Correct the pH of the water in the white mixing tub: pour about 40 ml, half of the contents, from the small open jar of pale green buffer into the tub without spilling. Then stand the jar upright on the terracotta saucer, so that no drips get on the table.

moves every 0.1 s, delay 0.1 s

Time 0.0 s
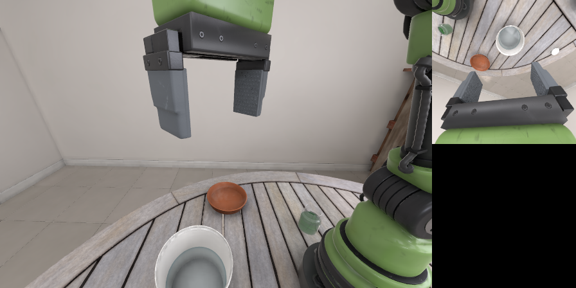C525 R499513292500600500426500432094

hold
R504505505499502499500
R511513514497504497500
R520523526495507495500
R527530536493510494500
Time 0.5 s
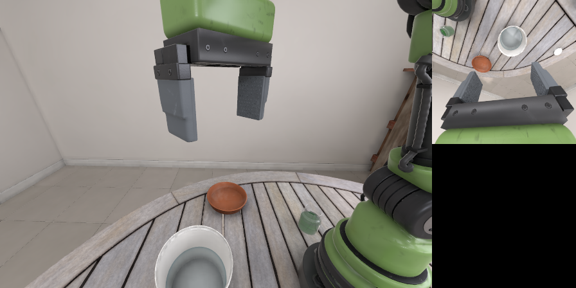C525 R502517296503600497424500435094

R533533541492512493500
R537534543491512493500
R539533543491512493500
R540532543491512494500
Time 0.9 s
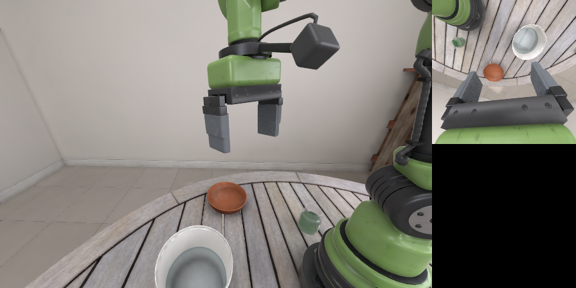C525 R514529311509598485415500447094

R542532542491512494500
R544532541491511495500
R545532539491511495500
R546531537490511495500
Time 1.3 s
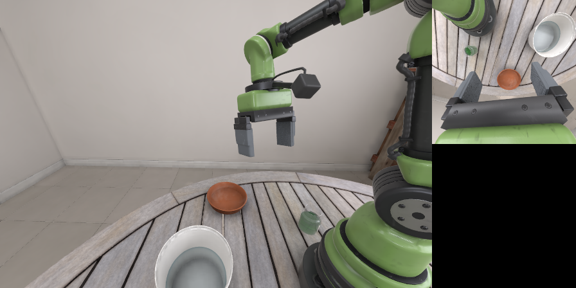C525 R528540325511595472409499459094

R547532535490512495500
R548533532490512495500
R548535530490512496500
R548537527489512496500
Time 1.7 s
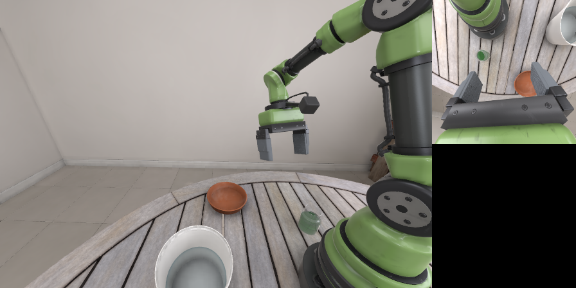C525 R545551336511590458404499473094

R548540524488512497500
R547542521488513497500
R544546516487514497500
R539551512487514498500
